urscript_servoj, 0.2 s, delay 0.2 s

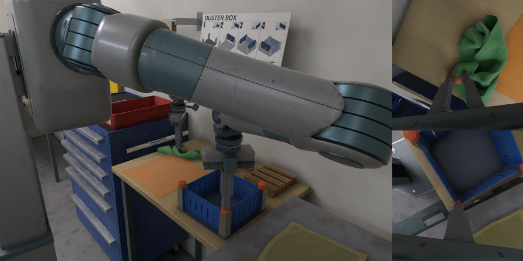R joints 68 61 -102 140 59 -80 23, 353 -278 962, 1 -1 -100, 87 -50 1, 0. L joints 72 48 -104 98 -108 65 -169, 560 306 876, 1 0 -100, -70 -71 -1, 25. Torso joints 877. Base. Camera -95 -774 1428, 54 77 -36, 82 -57 1
servoj([1.1909, 1.0668, -1.7754, 2.4515, 1.0245, -1.3909, 0.4070]) # right
rq_move(255) # right
servoj([1.2482, 0.8358, -1.8155, 1.7122, -1.8878, 1.1290, -2.9453]) # left
rq_move(205) # left
set_torso([0.877])
set_base([0.000, 0.000, 0.0000])

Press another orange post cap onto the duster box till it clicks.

servoj([1.1853, 1.0679, -1.7756, 2.4475, 1.0250, -1.3812, 0.4027]) # right
rq_move(225) # right
servoj([1.2517, 0.8368, -1.8146, 1.7148, -1.8851, 1.1328, -2.9454]) # left
rq_move(225) # left
set_torso([0.875])
set_base([0.000, 0.000, 0.0003])
